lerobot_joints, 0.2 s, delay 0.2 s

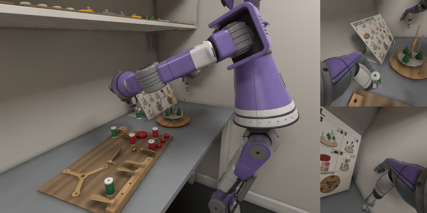R joints -63 132 30 108 25 -79 140, 490 -400 172, 27 -32 -91, 59 -69 42, 96, tips 15 -12 123, 21 106 124, 4 106 125, -13 107 122. L joints 74 36 -76 60 112 -54 -33, 537 132 131, -28 -27 -92, -69 73 0, 13, tips 15 -25 124, 15 -63 126, 7 -44 64, -10 -42 57. Torso joints 521. Base. Camera -135 899 501, 53 -78 -33, -84 -54 -4
{"right_j1.pos": -63.5, "right_j2.pos": 132.1, "right_j3.pos": 30.1, "right_j4.pos": 107.8, "right_j5.pos": 25.0, "right_j6.pos": -79.1, "right_j7.pos": 140.5, "right_grip.pos": 100, "right_thumb_x.pos": 14.9, "right_thumb_y.pos": -12.1, "right_thumb_z.pos": 123.0, "right_index_x.pos": 21.1, "right_index_y.pos": 105.7, "right_index_z.pos": 124.2, "right_middle_x.pos": 4.0, "right_middle_y.pos": 106.3, "right_middle_z.pos": 125.3, "right_ring_x.pos": -12.5, "right_ring_y.pos": 106.7, "right_ring_z.pos": 121.6, "left_j1.pos": 74.5, "left_j2.pos": 36.2, "left_j3.pos": -75.6, "left_j4.pos": 60.3, "left_j5.pos": 112.0, "left_j6.pos": -54.2, "left_j7.pos": -33.0, "left_grip.pos": 14, "left_thumb_x.pos": 14.8, "left_thumb_y.pos": -25.1, "left_thumb_z.pos": 124.5, "left_index_x.pos": 15.2, "left_index_y.pos": -62.7, "left_index_z.pos": 125.6, "left_middle_x.pos": 6.8, "left_middle_y.pos": -44.0, "left_middle_z.pos": 64.0, "left_ring_x.pos": -10.0, "left_ring_y.pos": -41.6, "left_ring_z.pos": 56.9, "t1.pos": 520.7, "forward.pos": 0.0, "left.pos": 0.0, "turn_left.pos": 0.0}

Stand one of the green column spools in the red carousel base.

{"right_j1.pos": -63.5, "right_j2.pos": 132.1, "right_j3.pos": 30.1, "right_j4.pos": 107.8, "right_j5.pos": 25.1, "right_j6.pos": -79.1, "right_j7.pos": 140.4, "right_grip.pos": 100, "right_thumb_x.pos": 14.9, "right_thumb_y.pos": -12.0, "right_thumb_z.pos": 123.1, "right_index_x.pos": 21.1, "right_index_y.pos": 105.6, "right_index_z.pos": 124.2, "right_middle_x.pos": 3.9, "right_middle_y.pos": 106.3, "right_middle_z.pos": 125.3, "right_ring_x.pos": -12.6, "right_ring_y.pos": 106.7, "right_ring_z.pos": 121.6, "left_j1.pos": 79.6, "left_j2.pos": 32.6, "left_j3.pos": -78.2, "left_j4.pos": 70.6, "left_j5.pos": 104.4, "left_j6.pos": -51.9, "left_j7.pos": -15.4, "left_grip.pos": 0, "left_thumb_x.pos": 15.9, "left_thumb_y.pos": -40.9, "left_thumb_z.pos": 120.5, "left_index_x.pos": 17.5, "left_index_y.pos": -46.8, "left_index_z.pos": 120.6, "left_middle_x.pos": 6.8, "left_middle_y.pos": -45.0, "left_middle_z.pos": 63.0, "left_ring_x.pos": -10.0, "left_ring_y.pos": -42.6, "left_ring_z.pos": 55.9, "t1.pos": 520.7, "forward.pos": -0.1, "left.pos": 0.2, "turn_left.pos": 0.0}
